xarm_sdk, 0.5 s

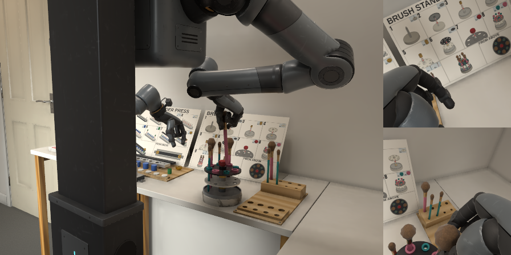R 371 -42 1075, 25 34 -91, 69 -72 -8, 1, tips 16 33 124, 24 57 124, 6 45 63, -14 42 57. L 417 209 975, 0 -26 -97, -99 -10 2, 20, tips 17 -21 123, 26 -71 124, 6 -44 75, -13 -40 67. Base. Camera -528 -605 1250, 77 61 -17, 62 -78 1
right.set_servo_cartesian([371.4, -41.6, 1075.1, -174.8, -24.5, 41.8])
right.set_gripper_position(7)
right.move_thumb(15.9, 33.5, 123.5)
right.move_index(24.4, 56.6, 124.4)
right.move_middle(5.6, 44.9, 63.0)
right.move_ring(-13.5, 42.3, 56.6)
left.set_servo_cartesian([417.4, 209.1, 975.2, 178.6, -14.9, -83.9])
left.set_gripper_position(178)
left.move_thumb(17.2, -20.8, 123.3)
left.move_index(25.7, -71.0, 124.4)
left.move_middle(5.6, -44.0, 74.8)
left.move_ring(-13.1, -40.2, 66.8)
base.move(0.0, 0.0, 0.0)

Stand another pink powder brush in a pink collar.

right.set_servo_cartesian([355.7, -21.8, 1069.3, -175.1, -24.3, 37.4])
right.set_gripper_position(0)
right.move_thumb(17.9, 40.6, 121.9)
right.move_index(23.4, 48.8, 121.5)
right.move_middle(5.6, 44.9, 62.9)
right.move_ring(-13.3, 41.5, 57.3)
left.set_servo_cartesian([417.1, 209.1, 975.4, 178.6, -14.9, -83.9])
left.move_thumb(17.1, -20.1, 123.1)
left.move_index(25.5, -70.4, 124.3)
left.move_middle(5.6, -44.0, 74.0)
left.move_ring(-13.1, -40.2, 66.9)
base.move(-0.1, 0.0, 0.0)
